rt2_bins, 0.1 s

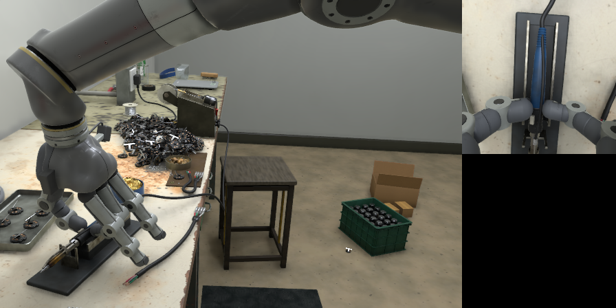R 551 495 802, 12 -16 -98, -80 -60 0, 10, tips 0 -19 158, 30 107 171, 0 14 161, -30 107 171. Camera -70 671 1169, 76 -56 -34, -58 -82 5

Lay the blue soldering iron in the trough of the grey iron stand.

0 128 128 128 128 128 128 233 128 126 128 128 128 128 128 130 128 128 128 128
